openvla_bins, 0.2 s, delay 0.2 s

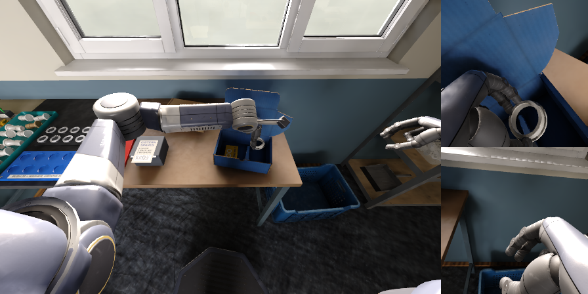R 519 -20 487, -44 37 82, 34 -77 53, 29, tips 14 25 124, 24 69 126, 6 69 125, -10 40 66, -22 39 59. L 137 -26 629, 15 67 73, -28 74 -62, 43, tips 15 -15 124, 24 -76 125, 6 -70 125, -10 -43 56, -22 -42 51. Base. Head 10 50. Camera 579, 0 -64 -77

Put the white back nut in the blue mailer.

128 128 128 128 128 128 78 128 128 128 128 128 128 128 128 128 128 128 128 128 128 128 130 143 145 128 129 128 73 128 128 128 128 128 128 128 128 128 128 128 128 128 128 128 128 128 128 128 128
